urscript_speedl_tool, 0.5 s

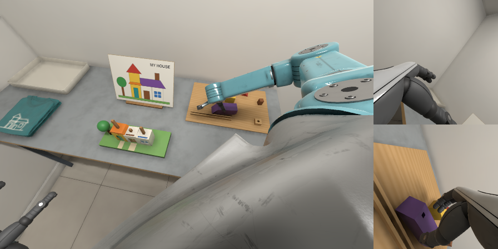R 190 570 482, 47 88 -2, 5 0 100, 62, tips 15 8 124, 21 85 126, 4 86 125. L -381 365 42, 15 1 99, 96 25 -15, 96, tips 15 12 123, 21 -106 124, 4 -106 125. Base. Head -38 58. Camera 642, 0 85 53, 100 0 0

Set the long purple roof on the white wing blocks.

speedl(in_tool([-0.004, 0.003, 0.018, 0.00, 0.00, 0.00]), a=5) # right
rq_move(94) # right
set_thumb([0.000, 0.002, 0.000]) # right
set_index([0.000, 0.000, 0.000]) # right
set_middle([0.000, 0.000, 0.000]) # right
speedl(in_tool([0.000, 0.000, 0.000, 0.00, 0.00, 0.00]), a=5) # left
rq_move(0) # left
set_thumb([0.000, 0.000, 0.000]) # left
set_index([0.000, 0.000, 0.000]) # left
set_middle([0.000, 0.000, 0.000]) # left
set_base([0.000, 0.000, 0.000])
set_head([0.00, 0.00])
